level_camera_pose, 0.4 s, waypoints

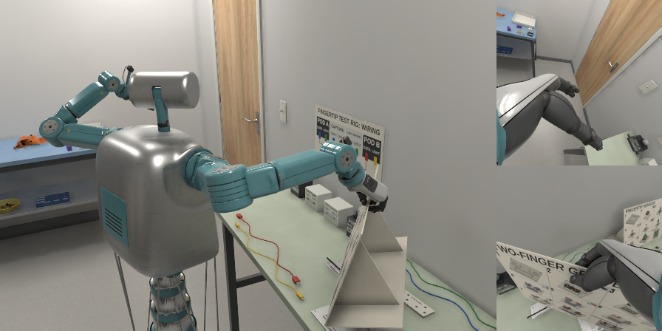R 304 510 1035, 4 79 61, 88 26 -39, 0, tips 16 39 124, 23 50 125, 4 52 124. L -424 365 1790, 84 52 13, 34 -33 -88, 96, tips 15 12 123, 21 -106 124, 4 -106 125. Base. Camera 849, -2 35 94, 100 4 0
R576627509504579561588526461000t500500500i500500500m500500500 L394591697584552513534467412096t500500500i500500500m500500500 B500500500

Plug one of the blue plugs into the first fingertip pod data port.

R575627498519579558576526440000t504528486i496482491m501490494
